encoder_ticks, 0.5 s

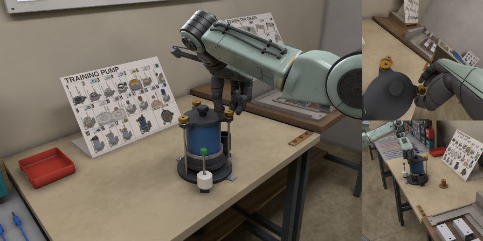R joints -11 29 77 -38 -104 83, 675 -7 202, 0 0 -100, 14 -99 0, 38, tips 19 27 149, 31 84 150, 8 85 150, -13 49 79. Torso joints 820. Base. Camera 101 508 516, 78 -48 -40, -55 -83 -6
1918,2376,2921,1612,864,2993,38,19,27,149,31,84,150,8,85,150,-13,49,79,820,0,0,2048

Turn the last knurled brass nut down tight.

1956,2397,2885,1618,898,2973,38,19,27,149,31,84,150,8,85,150,-14,48,79,820,0,0,2048
